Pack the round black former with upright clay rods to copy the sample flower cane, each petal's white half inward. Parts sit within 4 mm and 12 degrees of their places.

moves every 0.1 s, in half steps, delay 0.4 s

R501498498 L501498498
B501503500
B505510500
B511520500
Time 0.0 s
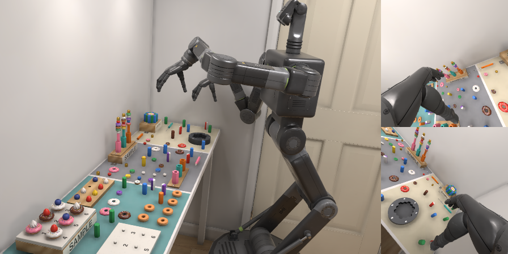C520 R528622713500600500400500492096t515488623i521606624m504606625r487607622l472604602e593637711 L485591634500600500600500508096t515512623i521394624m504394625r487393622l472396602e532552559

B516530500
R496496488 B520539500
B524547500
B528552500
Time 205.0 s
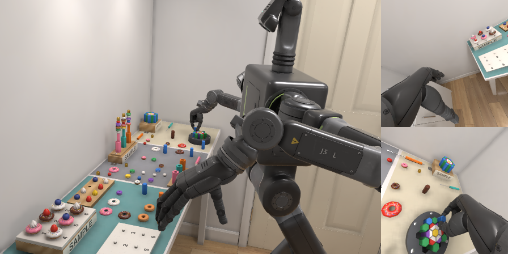C520 R518657692500600498427501568004t515533624i516560625m506545563r490543556l478542551e590607622 L508595390500600500600500508096t515512623i521394624m504394625r487393622l472396602e606562376

Rt500499500i500501500
Rt500499500i500501500
Rt500498500i500502500
Rt500498500i500502500
Rt500497500i499502500
Ri499502500m500499504r500498504l501498502
R498496499l501497503
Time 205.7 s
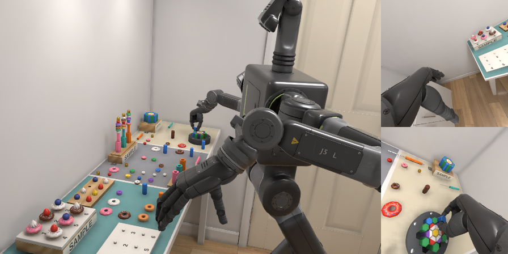C520 R518657692500600498427501568007t515532624i516562625m506545563r490543556l478542551e590607622 L508595390500600500600500508096t515512623i521394624m504394625r487393622l472396602e606562375

R498486499i500501500m500499508r500498507l500498505
R498474499m500500505r500500504l500499504
R496464495m500500504r500500504
R492462490m500500502l501500502
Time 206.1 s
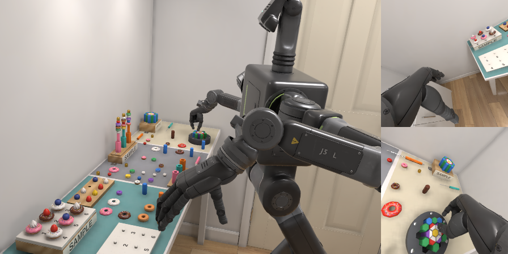C520 R518657692500600498427501568010t515529624i515564625m506544565r490542558l479541552e590607622 L508595390500600500600500508096t515512623i521394624m504394625r487393622l472396602e606562375

R479472473500498500500m500500502r500500502
R467490451500494500500m500500502r500500502l500500502e509500496
R449498426500492500500m500500502
R437500405500490500500m500500502r500499501
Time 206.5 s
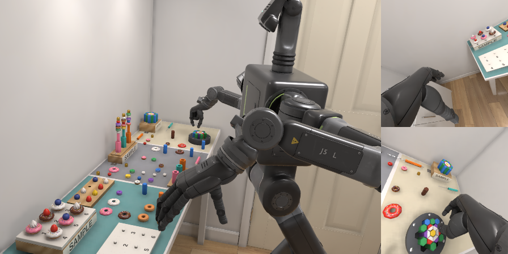C520 R518651691500600498427501568011t515529624i515565625m507544571r490541563l478539557e591605622 L508595390500600500600500508096t515512623i521394624m504394625r487393622l472396602e606562375

R424498390500488500500r500499501
R423498385500488500500l501500501
R420498382502488501500
R423502385502488501500
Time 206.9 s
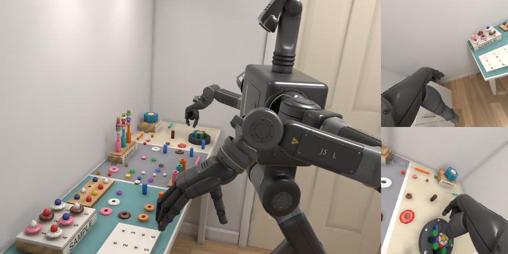C520 R508649677500600499423501564011t515529624i515565625m507544573r490541566l478539559e592606621 L508595390500600500600500508096t515512623i521394624m504394625r487393622l472396602e606563375

R433506400500490500500
R443512418500490500500
R459516444
R476518466498496499500
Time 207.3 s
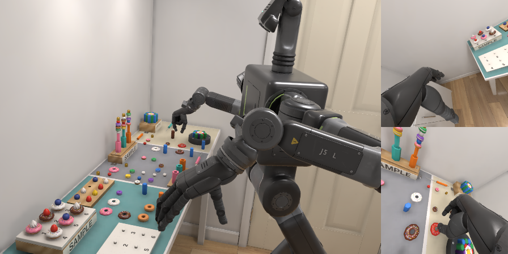C520 R492649653500600500418500557011t515529624i515565625m507544574r490540566l479539560e587611620 L507595390500600500600500508096t515512623i521394624m504394625r487393622l472396602e606563375

R489512484
hold
hold
hold
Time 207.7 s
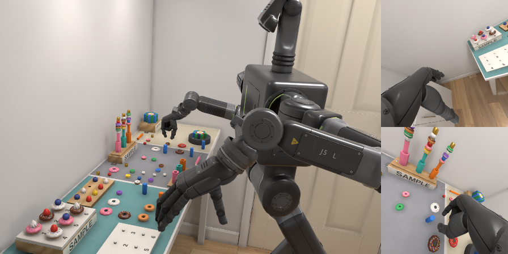C520 R483652640500600501416500554011t515529624i515565625m507544574r490540566l479539560e582613620 L507595390500600500600500508096t515512623i521394624m504394625r487393622l472396602e606563376

hold
hold
R499502502
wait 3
R494500499500498500500t501497500i500503500
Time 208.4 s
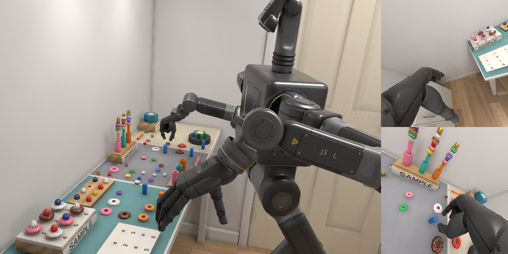C520 R483653639500600500415500553011t515529624i515565625m507544574r490540566l479539560e581614619 L508595390500600500600500508096t515512623i521394624m504394625r487393622l472396602e606563376

R491502499500496500500
R488510500500494500500
R488520497500494500500t500499500
R492532498e499504497
R496540500e502506492
R498536499
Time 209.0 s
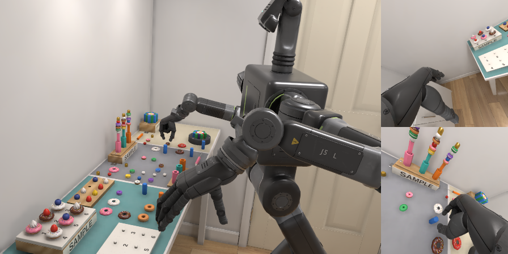C520 R482653639500600500414500552014t515527624i515567625m507544574r490540566l479539560e580614620 L508595390500600500600500508096t515512623i521394624m504394625r487393622l472396602e606563376

R497524501
R498512499
hold
hold
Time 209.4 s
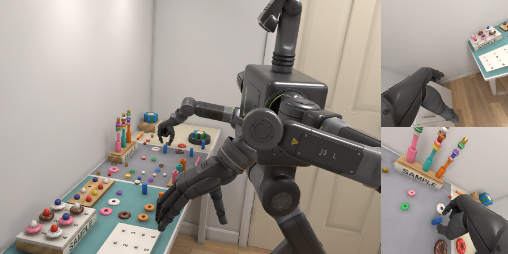C520 R481660639500600500413501549015t515526624i515568625m507544574r490540566l479539560e579615619 L508595390500600500600500508096t515512623i521394624m504394625r487393622l472396602e606563376

hold
Rt500505500i500495500
hold
Ri500495500
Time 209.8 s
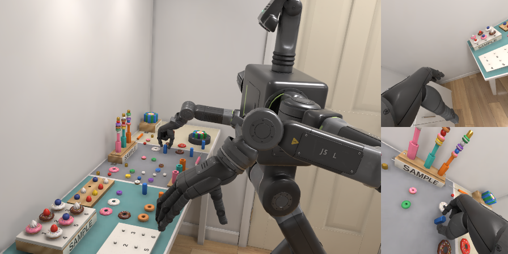C520 R481663639500600500413500550015t515526624i515568625m507544574r490540566l479539560e579616618 L508595390500600500600500508096t515512623i521394624m504394625r487393622l472396602e606562376

Rt499504500i500494500
Rt500503500
Rt500504500i501494500
Rt500502499i500497499
Rt500506498i501493497m500500498r500500498l500501498
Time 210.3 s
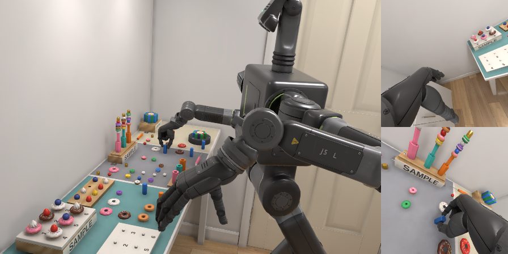C520 R481663639500600500413500550008t515531624i515563626m507544574r490540566l479539560e580616618 L508595390500600500600500508096t515512623i521394624m504394625r487393622l472396602e606562376

Rt501508497i502491496m500500497r500500497l500500497
Rm500500497r500500497l501500497
R497498501t501509498i501492498m500500497r500500497l501500497
R497494501m500500497r500500497
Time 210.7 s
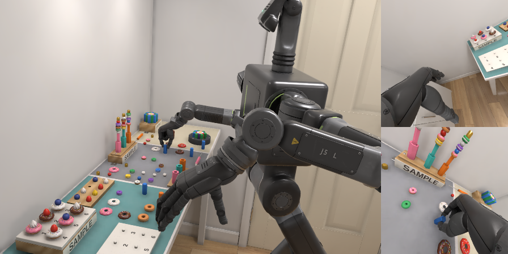C520 R481663639500600500413500550005t515532624i516560626m507544574r490540566l479539560e580616618 L508595390500600500600500508096t515512623i521394624m504394625r487393622l472396602e606562376

R497490501m500500497r500500497l500500498
R498488499m500500497r500500497l500500498
R498482499
R498476499m500500497r500501497l500501498
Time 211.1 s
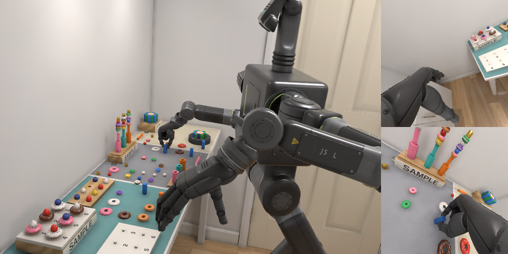C520 R481663639500600500413500550004t515532624i516559625m507544570r490540562l479539555e579616618 L508595390500600500600500508096t515512623i521394624m504394625r487393622l472396602e606562376

R499466502
R501456503m500500497l500501498
R510442511500502500500r499501499
R525434525500504500500
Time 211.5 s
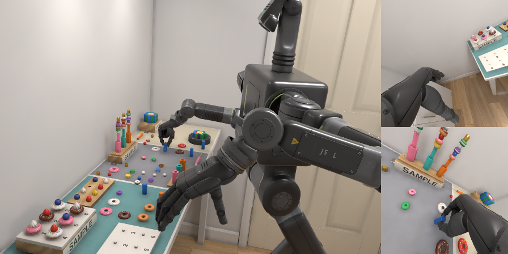C520 R481660639500600500413500550004t515533624i516559626m507544567r491540559l479539554e580615619 L508595390500600500600500508096t515512623i521394624m504394625r487393622l472396602e606562376

R544442543500506500500m500501499r499501499l500501499
R562462559500510500500
R577480573501514498500
R589492585501514498500r500502499
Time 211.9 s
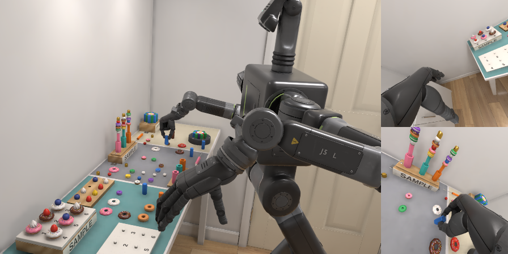C520 R482650640500600500414500550004t515533624i516559626m507544564r490541557l479541551e580612621 L507595390500600500600500508096t515512623i521394624m504394625r487393622l472396602e606562376

R591500589498514499500
R591502589498516499500
R582508581501514498500
R568518568501512498500
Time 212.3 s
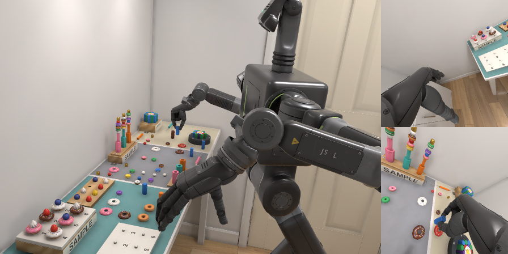C520 R496642654500600500418500557005t515533624i516559626m507545563r490542556l478542551e589609620 L508595390500600500600500508096t515512623i521394624m504394625r487393622l472396602e606562376

R551524550501510498500
R532522532
R516514517
R506506506502502501500
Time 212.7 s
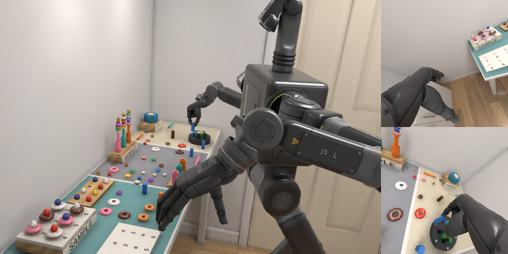C520 R515644671500600499424501565005t515533624i516559626m507545563r490543556l478542551e598608616 L508595390500600500600500508096t515512623i521394624m504394625r487393622l472396602e606562376

hold
hold
hold
hold
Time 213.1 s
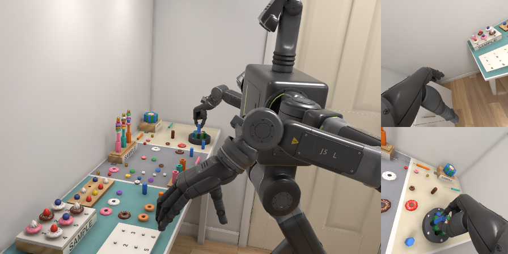C520 R522648678500600499426501568005t515533624i516559626m507545563r490543556l478542551e600608614 L508595390500600500600500508096t515512623i521394624m504394625r487393622l472396602e606562375

hold
R497498498
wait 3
R497504501498502499500
R496512502496504500500
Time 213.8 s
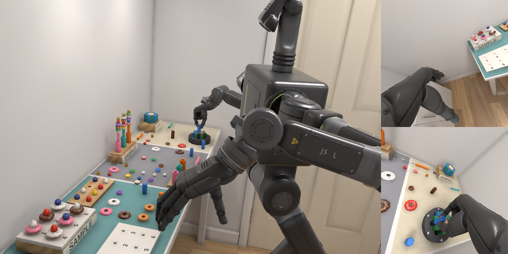C520 R522648677500600500427500568005t515533624i516559626m507545563r490543556l478542551e600608614 L508595390500600500600500508096t515512623i521394624m504394625r487393622l472396602e606562375

R497516501
R497516501
R499516502
R499516502
R499516502e503500499
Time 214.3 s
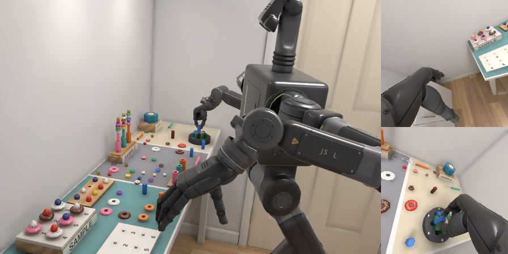C520 R522649678500600498428501569005t515533624i516559626m507545563r490543556l478542551e600609614 L508595390500600500600500508096t515512623i521394624m504394625r487393622l472396602e606562375

R499518502
R500516500
R498514499
R498508499
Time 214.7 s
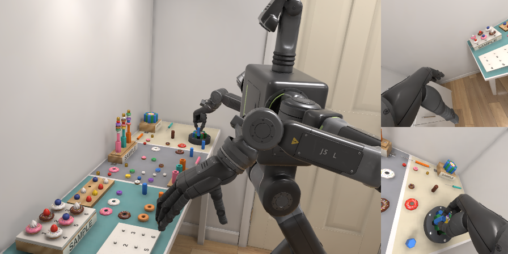C520 R522653678500600498428501569005t515533624i516559626m507545563r490543556l478542551e599610614 L508595390500600500600500508096t515512623i521394624m504394625r487393622l472396602e606562375

hold
Rt502508498
hold
Rt502506498i501494498
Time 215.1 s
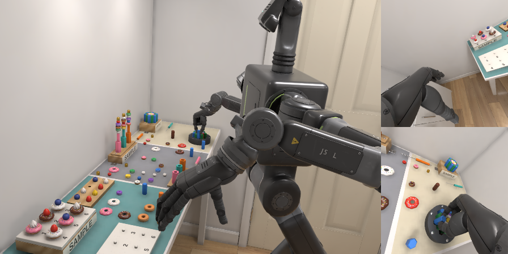C520 R522656678500600498428501569005t515533624i516559626m507545563r490543556l478542551e599610613 L508595390500600500600500508096t515512623i521394624m504394625r487393622l472396602e606562375

Rt500502499i500498499
Rt499500500i500501500
Rt499499500i500501500
Rt500498500i500502500
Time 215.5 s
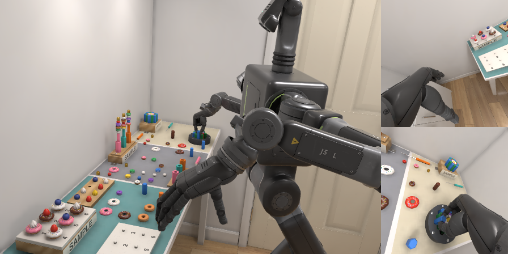C520 R522657678500600498428501569005t516532624i516559626m507545563r490543556l478542551e599610613 L508595390500600500600500508096t515512623i521394624m504394625r487393622l472396602e606562375

Rt500498500i500502500
Rt500497500i499503500
Rt500498500i500504500m500500502r500499502l500499501
Rt500499500i500503500m500498506r500498506l501498505
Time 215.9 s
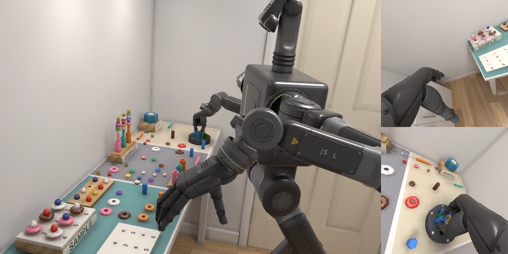C520 R522657678500600498428501569007t515531624i516561626m507545563r490543556l478542551e599610613 L508595390500600500600500508096t515512623i521394624m504394625r487393622l472396602e606562375

Rm500499504r500499504l500499504
R497498501m499499507r500497504l501499506
R497488501r500498504
R498474499m499500505l501499504
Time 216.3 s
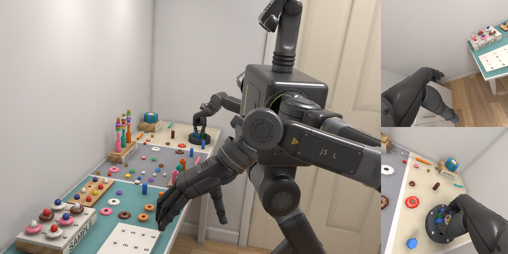C520 R522657678500600498428501569011t515528624i515564626m507545563r490543556l478541551e599610613 L508595390500600500600500508096t515512623i521394624m504394625r487393622l472396602e606562375

R498464496m500500502l500500502
R496462491500502500500m500500502r500500502
R492472471500506500500
R489488449500510500500
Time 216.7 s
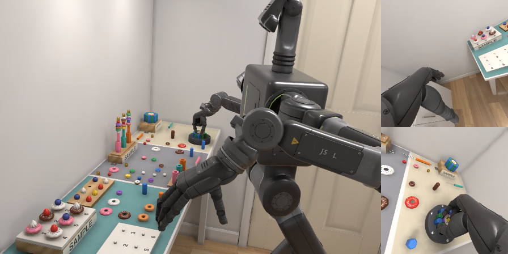C520 R522656678500600498428501569011t515528624i516566626m506543571r490540562l479539557e599610613 L508595390500600500600500508096t515512623i521394624m504394625r487393622l472396602e606562375

R487498419501514498500r500501501
R482500395501520498500
R480500377501524498500
R479500374501524498500
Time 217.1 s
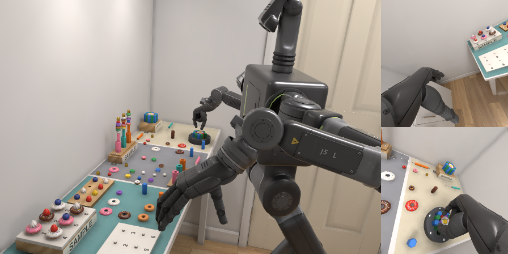C520 R521649676500600498429501571011t515528624i516566626m506543574r490540565l478539559e600609614 L508595390500600500600500508096t515512623i521394624m504394625r487393622l472396602e606562375

R480506387500520500500
R482514407500516500500
R488520436500512500500
R491520461500508500500
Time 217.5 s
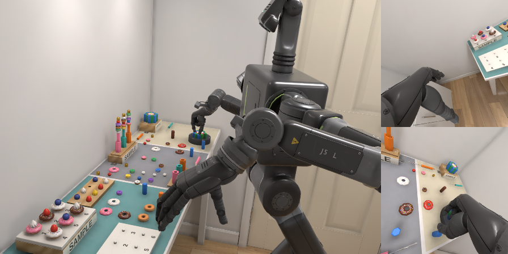C520 R518649655500600499440501580011t515528624i516566626m506543574r490540566l478539559e603616604 L508595390500600500600500508096t515512623i521394624m504394625r487393622l472396602e606562375

R496514483e501504491
hold
hold
hold
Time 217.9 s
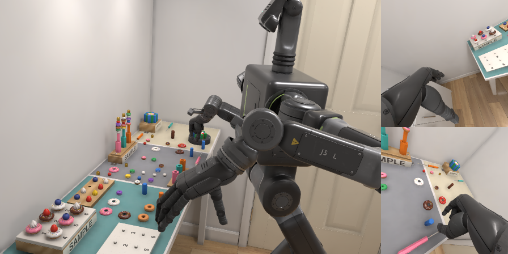C520 R515651635500600501450499587011t515528624i516566626m506543574r490540566l478539559e601624595 L508595390500600500600500508096t515512623i521394624m504394625r487393622l472396602e606562375

R497500501
hold
R497500501
hold
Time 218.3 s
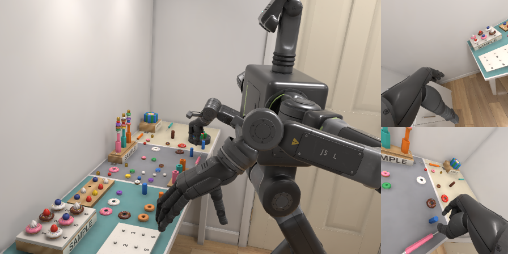C520 R515653633500600500452500588011t515528624i516566626m506543574r490540566l478539559e601624594 L508595390500600500600500508096t515512623i521394624m504394625r487393622l472396602e606563375

hold
R495500504t500497500i499502500
R492502505
R489510503t500498500
R489522503i500501500
R493536503
R496542502
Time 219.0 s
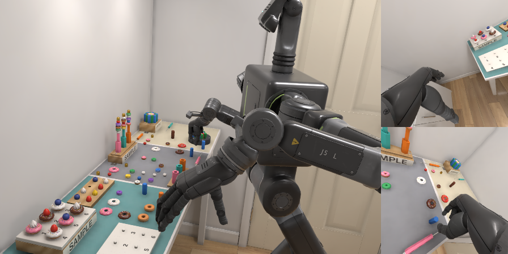C520 R514653633500600500452500587013t515527624i515567626m506543574r490540566l478539559e601624594 L508595390500600500600500508096t515512623i521394624m504394625r487393622l472396602e606563375

R497536501
R498524499
hold
R499504502
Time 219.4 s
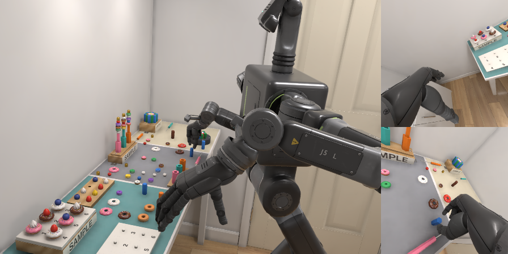C520 R513659634500600500452500588015t515526624i515568626m506543574r490540566l478539559e599626593 L508595390500600500600500508096t515512623i521394624m504394625r487393622l472396602e606563375

hold
hold
Rt500503500i500496500
Rt500505500i500494500
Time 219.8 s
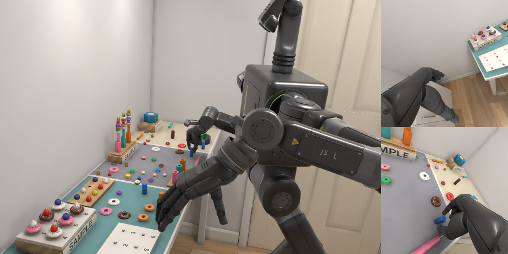C520 R513663633500600500452500587015t515526624i515568626m506543574r490540566l478539559e600627591 L508595390500600500600500508096t515512623i521394624m504394625r487393622l472396602e606563375

Ri500494500
Rt500504500i500494500
Rt500504500i501494500
Ri501493500
Rt500501500i500496499
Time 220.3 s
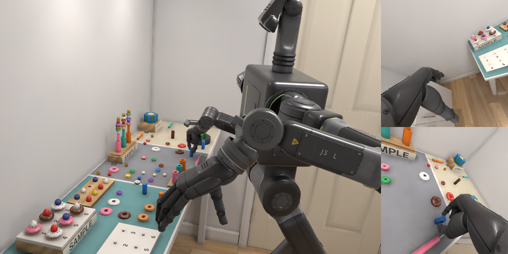C520 R513663634500600500452500587010t515529624i515564626m506543574r490540566l478539559e600627591 L508595390500600500600500508096t515512623i521394624m504394625r487393622l472396602e606563375

Rt501506498i501493497m500500498r500500498l501500499
Rt501509497i501492496m500500497r500500497l501500497
R497496501t501510497m500500497
R497492501t501510497i502491497m500500497r500500497l501500497
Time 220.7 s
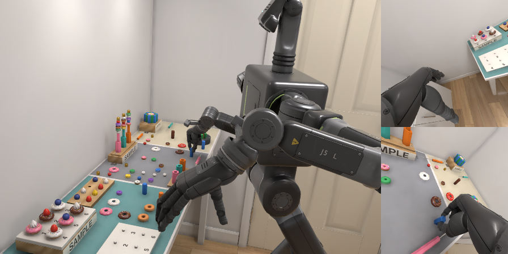C520 R513663634500600500452500587005t515531625i516559627m506543574r490540566l478539559e600627591 L508595390500600500600500508096t515512623i521394624m504394625r487393622l472396602e606563375

R497488501m500500497r500500497
R499486502t501509498m500500497l500500498
R499478502m500500497r500500497l500500498
R499468502
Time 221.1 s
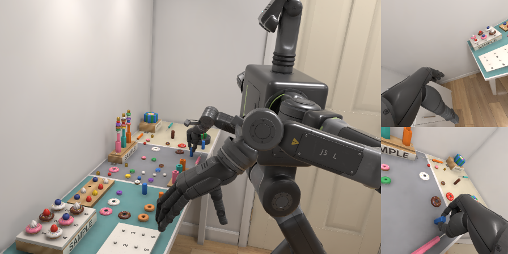C520 R513662634500600500452500587004t515532624i516558625m506543571r490540563l479539557e600627591 L508595390500600500600500508096t515512623i521394624m504394625r487393622l472396602e606563375

R498456503m500500497r500501497l500501498
R500446512e498484529
R504438531498496499500m500500497r500501498l500501498
R509438555498490499500
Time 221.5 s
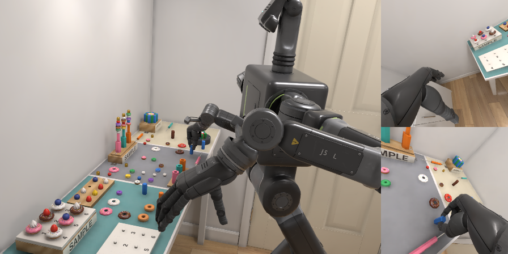C520 R513659634500600500452500587004t515532624i517558625m506544568r490540560l479539554e599626592 L508595390500600500600500508096t515512623i521394624m504394625r487393622l472396602e606563375

R516456585500486500500
R520476609500484500500i500491498m500501499r499501499l500501499
R526490626501482498500
R527496632500480500500
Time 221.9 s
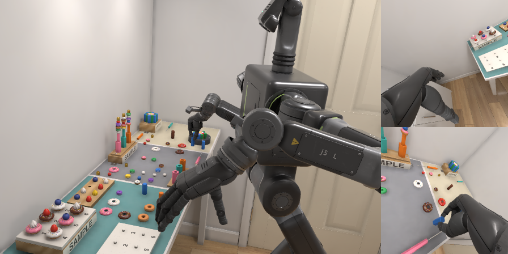C520 R514647638500600500450500586004t515532624i517558625m506544565r490541557l479541552e599623598 L508595390500600500600500508096t515512623i521394624m504394625r487393622l472396602e606562375

R526500633502480501500t502510497r500502499
R527502632502480501500
R521512614502484501500
R519522594503486499500
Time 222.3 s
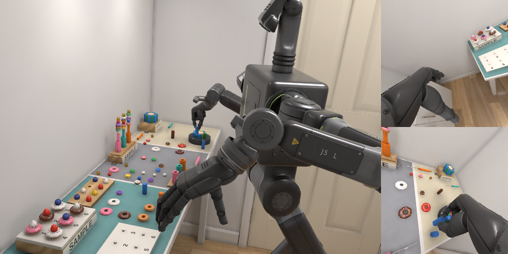C520 R519642661501600500439501580005t515532624i516558626m506545563r490542556l478542551e600615607 L508595390500600500600500508096t515512623i521394624m504394625r487393622l472396602e606562376

R512526564503490499500
R507522537
R502512515t501509498
hold
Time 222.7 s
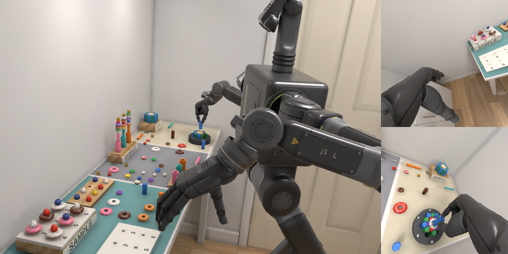C520 R524644687500600499429500571004t516532624i516558626m506545563r490543556l478542551e597608617 L508595390500600500600500508096t515512623i521394624m504394625r487393622l472396602e606562375

R498500499
R499500497500498500500
hold
R498498499
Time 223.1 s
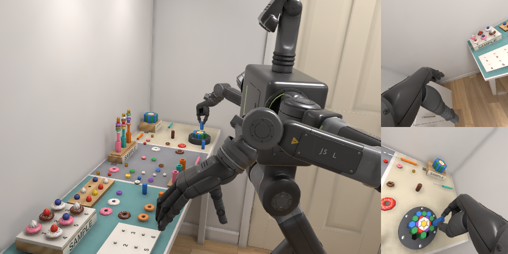C520 R526648695500600500427500568005t516532624i516558626m506545563r490543556l478542551e594606620 L508595390500600500600500508096t515512623i521394624m504394625r487393622l472396602e606562375

hold
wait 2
R497496498
hold
hold
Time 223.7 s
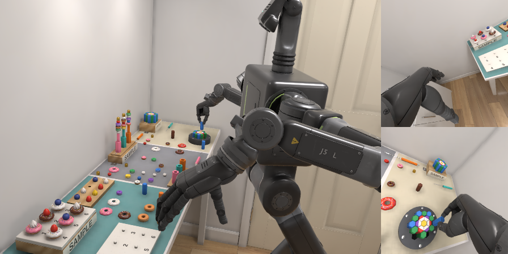C520 R526648695500600500426500568005t516532624i516558626m506545563r490543556l478542551e594606620 L508595390500600500600500508096t515512623i521394624m504394625r487393622l472396602e606562375

hold
R501498498506500506500
R503500499510498511500
R503506499509498508500t500509497
R498512499
R495516497
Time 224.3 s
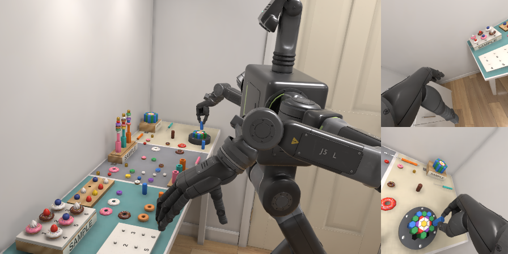C520 R525647694500600500426500568005t516532624i516558626m506545563r490543556l478542551e594606620 L508595390500600500600500508096t515512623i521394624m504394625r487393622l472396602e606562375

R495518497
R497516498
R499518497
R499518497
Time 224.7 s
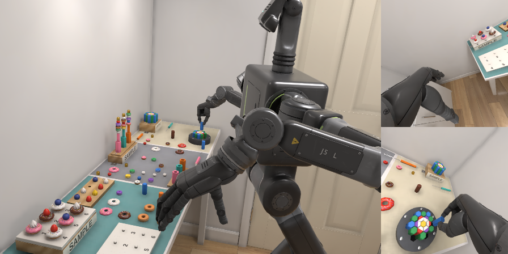C520 R526649695494600506426492567004t515532624i516558626m506545563r490543556l478542551e595609617 L508595390500600500600500508096t515512623i521394624m504394625r487393622l472396602e606562375

R498518499
R498514499
R498512499
hold
